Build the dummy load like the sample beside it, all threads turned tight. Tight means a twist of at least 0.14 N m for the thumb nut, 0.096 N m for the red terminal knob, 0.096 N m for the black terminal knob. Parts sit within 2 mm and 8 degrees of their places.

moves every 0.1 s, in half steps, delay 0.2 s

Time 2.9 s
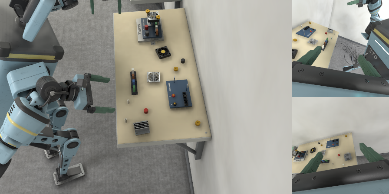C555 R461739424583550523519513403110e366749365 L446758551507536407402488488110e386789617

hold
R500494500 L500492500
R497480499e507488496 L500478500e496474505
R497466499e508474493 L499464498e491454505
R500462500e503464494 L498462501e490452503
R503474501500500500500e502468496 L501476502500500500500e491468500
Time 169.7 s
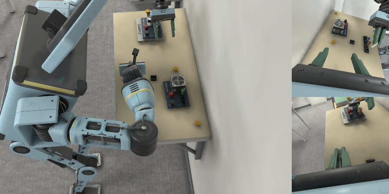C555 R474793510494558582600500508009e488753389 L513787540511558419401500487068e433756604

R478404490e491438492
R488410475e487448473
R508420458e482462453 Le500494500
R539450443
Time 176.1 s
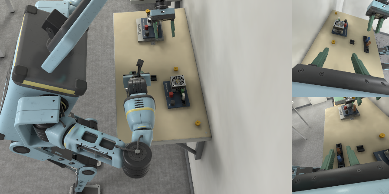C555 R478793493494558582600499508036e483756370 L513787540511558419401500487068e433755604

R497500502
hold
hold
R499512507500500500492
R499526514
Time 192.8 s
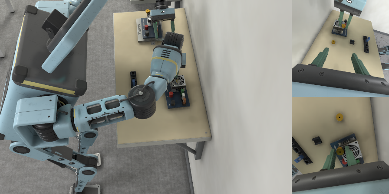C555 R519799492501600500600499501029e487747422 L513787540511558419401500487068e433755604

R500500500500398500500
R500500500500396500500
R500500500500396500500
R500500500500396500500
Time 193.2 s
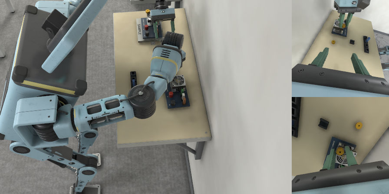C555 R519799493501600500570500572029e487747422 L513787540511558419401500487068e433755604

R500500500500404500500
R500500500498442501500
R500500500498480501500
hold
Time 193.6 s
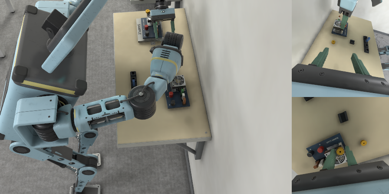C555 R519799492501600500500500600029e488748421 L513787540511558419401500487068e433755604

R500500500500500500471
hold
hold
hold
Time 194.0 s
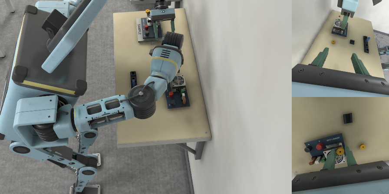C555 R519799492501600499491501600021e487748422 L513787540511558419401500487068e433755604

R500500500500508500500
R500500500502546499500
R500502500502588499500
R500502500500606500500
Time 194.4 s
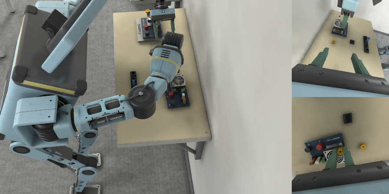C555 R519799492501600499493501600020e487748422 L513787540511558419401500487068e433755604

R500502500500610500500
R501502502502610499500
R501502502502610499500
R501502502502610499500e501492502
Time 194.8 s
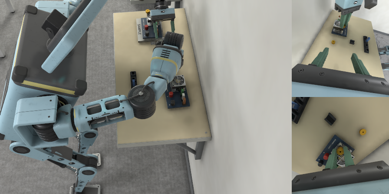C555 R519799492501600499562500578020e487748422 L513787540511558419401500487068e433755604

R501502502501610497500
R501502502501610497500
R501502502501610497500
R501502502502610499500
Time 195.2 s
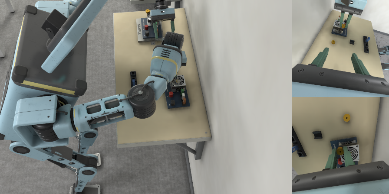C555 R519799492500600500600500506020e487746422 L513787540511558419401500487068e433755604

R501502502502610499500
R501502502499610498500
R501502502499610498500
R501502502502610499500
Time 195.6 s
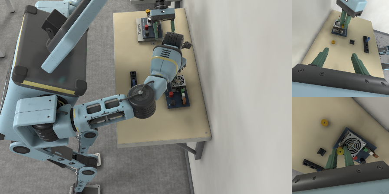C555 R519799492500600500571500430020e487746422 L513787540511558419401500487068e433755604

R503502501502610499500
R503502501499612498500
R503502501499612498500
R503502501502610499500
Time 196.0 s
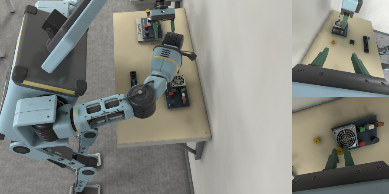C555 R519799492500600500496500400020e487746422 L513787540511558419401500487068e433755604

R503502501502610499500
R502502499499610498500
R502502499499602498500
R502502499501564497500
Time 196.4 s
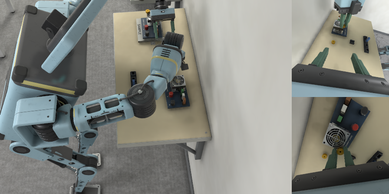C555 R519799493500600500423500437020e487746422 L513787540511558419401500487068e433755604

hold
R502500499500504500500
hold
hold
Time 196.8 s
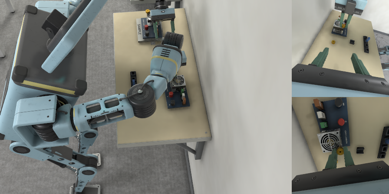C555 R519799493501600500402501481020e487745422 L513787540511558419401500487068e433755604

R500500500500498500510
R500500500500498500509
R500500500500500500500
hold
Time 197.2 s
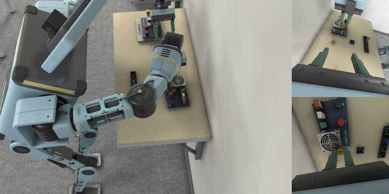C555 R519799493501600500402501481022e487745422 L513787540511558419401500487068e433755604

R500500500500492500500
R500500500500454500500
R500500500500412500500
R500500500500394500500
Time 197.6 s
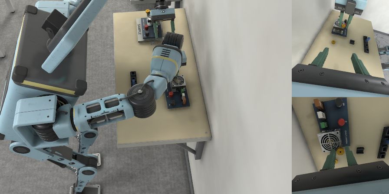C555 R519799492501600500402501479029e487745422 L513787540511558419401500487068e433755604

R500500500500390500500
R500500500498390501500
R500500500498390501500
R501500502500390500500
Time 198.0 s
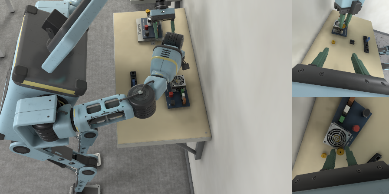C555 R519799492501600500442501419029e487746421 L513787540511558419401500487068e433755604

R500500500500390500500
R500500500500390500500
R500500500500390500500
R500500500500390500500
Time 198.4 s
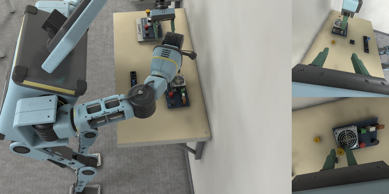C555 R519799493500600500522500402029e487747422 L513787540511558419401500487068e433755604

R500500500500390500500
R500500500498390501500
R500500500498390501500
R500500500500390500500
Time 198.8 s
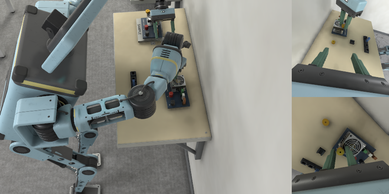C555 R519799493501600500587499451029e487747422 L513787540511558419401500487068e433755604

R500500500500390500500
R500500500500390500500
R500500500498390501500
R500500500498390501500
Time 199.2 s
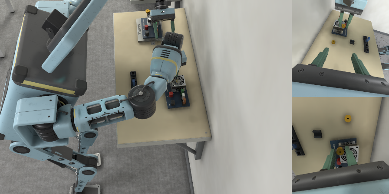C555 R519799492501600500595499532029e487747422 L513787540511558419401500487068e433755604

R500500500499390503500
R500502500501390502500
R500502500500396500500
R500500500500436500500
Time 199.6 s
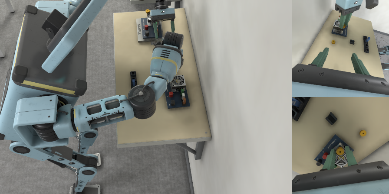C555 R519799492500600500530500595029e487748422 L513787540511558419401500487068e433755604

R500498500500478500500
R500500500
R500500500500500500471
hold
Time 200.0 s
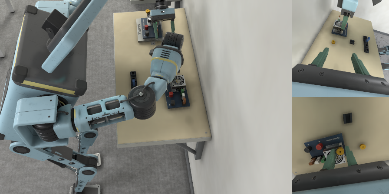C555 R519799493501600500491500600029e488748422 L513787540511558419401500487068e433755604

hold
hold
R500500500500508500500
R500500500500548500500
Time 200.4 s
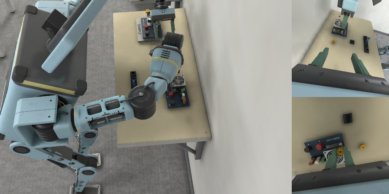C555 R519799492501600500491500600020e488748422 L513787540511558419401500487068e433755604

R500500500500588500500
R500500500500606500500
R500500500500610500500
R500500500499610498500
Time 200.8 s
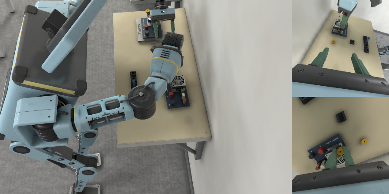C555 R519799492501600500526500597020e487748422 L513787540511558419401500487068e433755604

R500500500499610498500e499492503
R501500502502610499500
R501500502502610499500
R500500500502610499500
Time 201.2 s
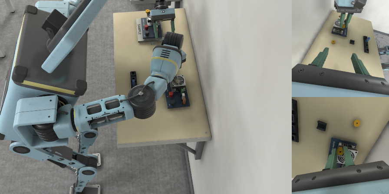C555 R519799492501600499589500546020e487747422 L513787540511558419401500487068e433755604

R500500500502610499500
R500500500500610500500
R500500500500610500500
R500500500500610500500
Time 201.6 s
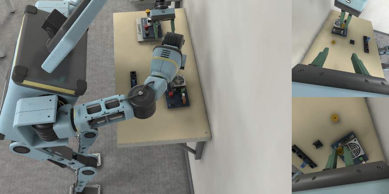C555 R519799492501600500594499465020e487747422 L513787540511558419401500487068e433755604

R500500500500610500500
R500500500499610498500
R500500500499610498500
R500500500500610500500
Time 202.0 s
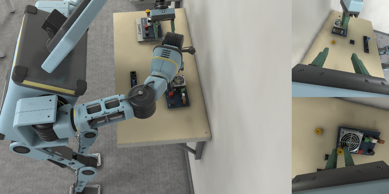C555 R519799492500600500537500407020e487747422 L513787540511558419401500487068e433755604

R500500500500612500500
R500500500502612499500
R500502500501610497500e501488502
R500500500500610500500
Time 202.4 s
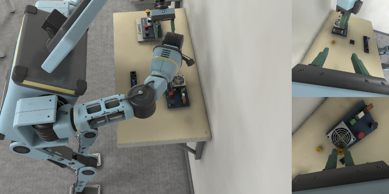C555 R519799492500600500455500411020e487746422 L513787540511558419401500487068e433755604

R500500500500602500500
R500500500500564500500
hold
hold
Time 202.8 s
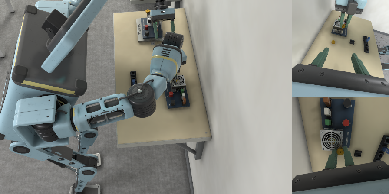C555 R519799492501600500404500471020e487745422 L513787540511558419401500487068e433755604

hold
R500500500500500500510
R500500500500500500509
hold
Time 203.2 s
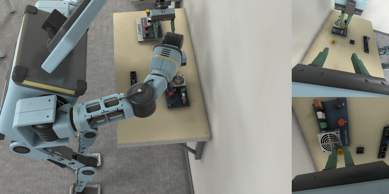C555 R519799492500600500402500481020e487745422 L513787540511558419401500487068e433755604

hold
R500500500500474500500
R500500500500430500500
R500500500500400500500
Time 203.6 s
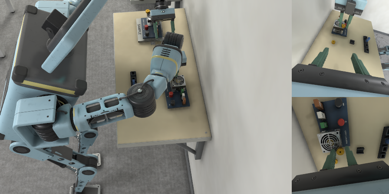C555 R519799492501600500402500478029e487745422 L513787540511558419401500487068e433755604

R500500500500392500500
R502500499500390500500
R502500499500390500500
R500500500498390501500
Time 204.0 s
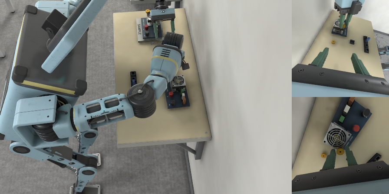C555 R519799492501600500442500418029e487745422 L513787540511558419401500487068e433755604

R498500501498390501500
R499500503500390500500
R500500500500390500500
R502500499500390500500
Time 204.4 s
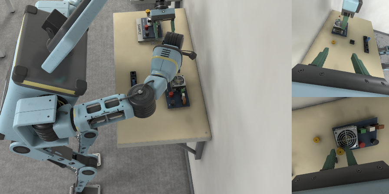C555 R519799493500600499522499402029e487746422 L513787540511558419401500487068e433755604

R500500500500390500500
R500500500500390500500
R500500500498390501500
R500500500498390501500
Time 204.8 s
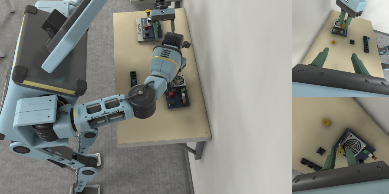C555 R519799493501600500587499451029e487747422 L513787540511558419401500487068e433755604

R500500500500390500500
R500500500500390500500
R500500500498390501500
R500500500499390503500
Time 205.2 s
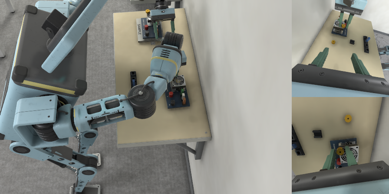C555 R519799492501600500595499532029e487747422 L513787540511558419401500487068e433755604

R500500500501390502500
R500502500500390500500
R500502500500390500500
R500500500498416501500
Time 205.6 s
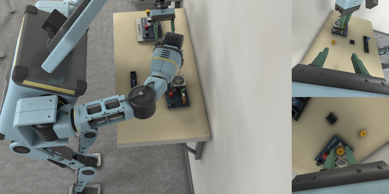C555 R519799492501600500539500592029e487747422 L513787540511558419401500487068e433755604

R500500500500460500500
hold
hold
R500500500500500500471
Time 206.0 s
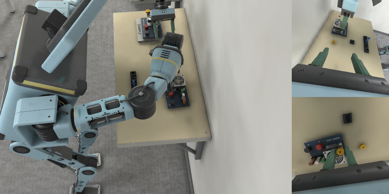C555 R519800493501600500491500600029e487748422 L513787540511558419401500487068e433755604

hold
hold
hold
R500500500500526500500
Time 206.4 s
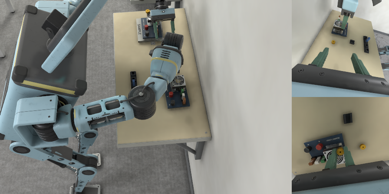C555 R519800492501600500491500600020e488748421 L513787540511558419401500487068e433755604

R500500500500570500500
R500500500500600500500
R500500500500608500500
R500500500500610500500
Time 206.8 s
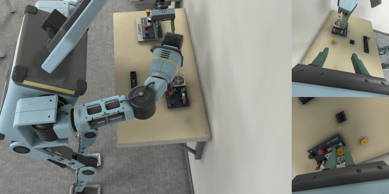C555 R519800492501600500526500597020e488748422 L513787540511558419401500487068e433755604

R500500500500610500500
R500500500500610500500
R500500500500610500500
R500500500500610500500
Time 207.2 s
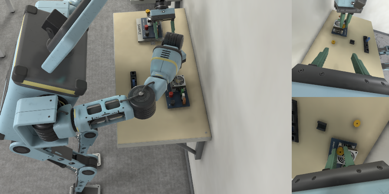C555 R519800492500600500593500536020e487748422 L513787540511558419401500487068e433755604

R500500500499610498500
R500500500501610497500e501488502
R500500500502610499500
R500500500500610500500
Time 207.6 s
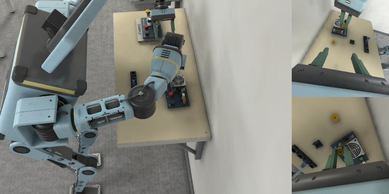C555 R519800492500600499594499465020e487748422 L513787540511558419401500487068e433755604

R500500500500610500500
R501500502500610500500
R500500500500610500500
R502500499499610498500
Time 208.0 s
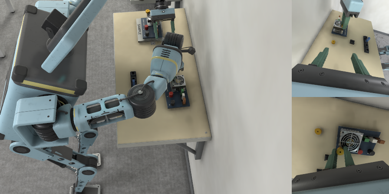C555 R519800492500600500537500407020e487746422 L513787540511558419401500487068e433755604

R500500500499610498500
R500500500502612499500
R500500500502612499500
R502500499500610500500
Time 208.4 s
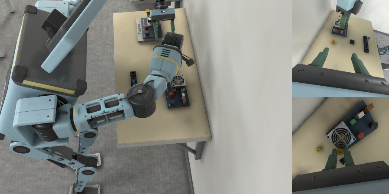C555 R519800493501600500455500411020e487746422 L513787540511558419401500487068e433755604

R500500500500610500500
R500500500500586500500
R500500500500540500500
hold
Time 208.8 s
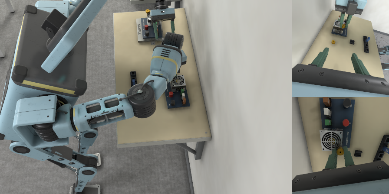C555 R519800492500600500404500471020e487745422 L513787540511558419401500487068e433755604

hold
R500500500500500500510
R500500500500500500509
hold
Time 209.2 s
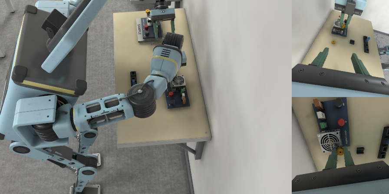C555 R519800492500600500402500481021e487745422 L513787540511558419401500487068e433755604

hold
R500500500500492500500
R500500500500454500500
R500500500500412500500
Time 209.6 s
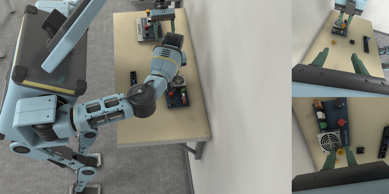C555 R519800492500600500402500479029e487745422 L513787540511558419401500487068e433755604

R500500500500394500500
R500500500500390500500
R500500500500390500500
R500500500500390500500
